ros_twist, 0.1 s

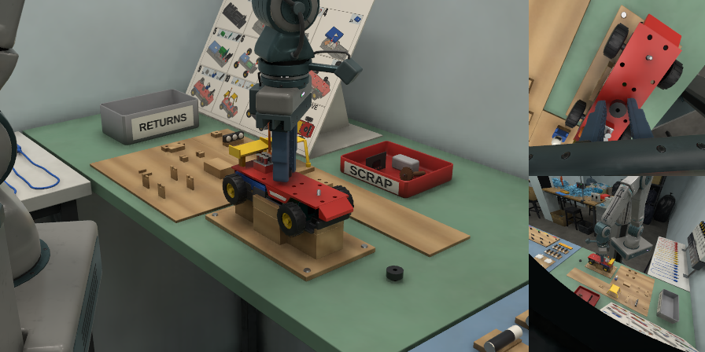R 167 -389 97, -1 0 -100, -92 40 1, 27. Base. Camera -752 -260 476, 92 -10 -39, -11 -99 -1

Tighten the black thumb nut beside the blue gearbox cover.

twist: {linear: {x: -0.004, y: -0.001, z: -0.003}, angular: {x: 0.01, y: 0.02, z: 0.22}}
gripper: {position: 0.001}
cmd_vel: {linear: {x: 0.000, y: 0.000}, angular: {z: 0.00}}
